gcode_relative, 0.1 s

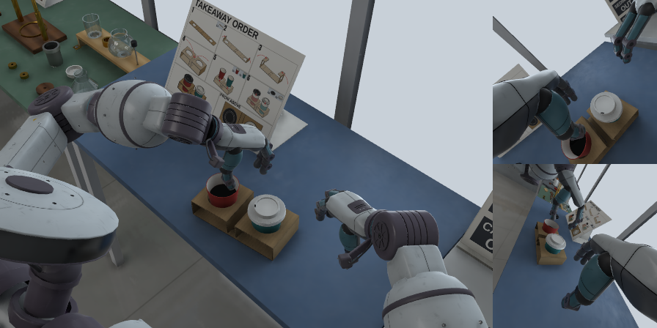R 633 -243 148, 9 15 -98, 52 83 18, 94, tips 21 1 153, 30 115 154, 6 115 155. L 652 6 157, 3 -1 -100, -96 29 -4, 63, tips 21 -16 153, 30 -99 155, 6 -100 155. Base. Camera 9 -501 1067, 54 42 -73, 62 -79 0

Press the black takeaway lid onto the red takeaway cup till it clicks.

T2 G91 G1 X5.1 Y23.3 Z-0.2 A0.1 B0.1 C1.2 S63.0
